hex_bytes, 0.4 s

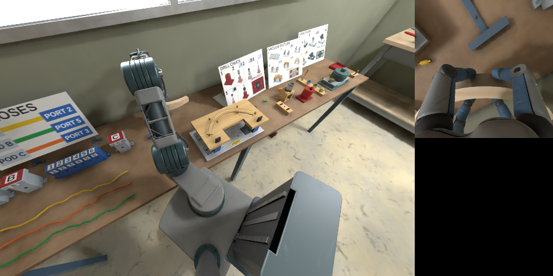R -294 583 637, -1 100 0, -65 -1 76, 50, tips 0 -36 157, 36 0 157, 0 33 157, -34 0 157. Base. Head -55 55. Camera 1545, 0 82 57, 100 0 0

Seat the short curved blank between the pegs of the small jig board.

67667470E8057F9B97C8A80080D7FF800800800800800800800800800800800800800800
